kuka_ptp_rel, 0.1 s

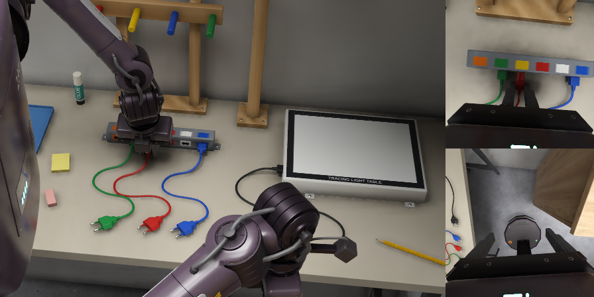R joints 12 -6 -33 96 5 -109 28, 443 6 1033, 0 0 -100, 0 -100 0, 110. L joints -2 73 -51 79 -28 -27 161, 267 577 822, 6 34 -94, 99 -17 0, 18. Torso joints 930. Camera 285 -606 1944, 9 72 -69, 100 -9 3

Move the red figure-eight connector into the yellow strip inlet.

R: PTP_REL {A1 0.08, A2 -0.04, A3 0.02, A4 -0.08, A5 0.00, A6 -0.02, A7 -0.01}
L: PTP_REL {A1 0.06, A2 -0.03, A3 0.06, A4 -0.50, A5 0.00, A6 0.41, A7 -0.27}
L: GRIP(0.0)
